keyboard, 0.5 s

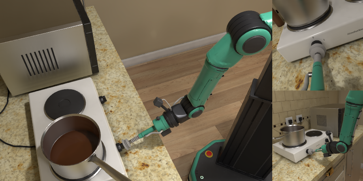R -50 868 481, -85 43 -30, -21 25 95, 40. Camera 915, -1 76 65, 100 1 0

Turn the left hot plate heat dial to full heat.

> a27 f12 s9 k2 e1 l1
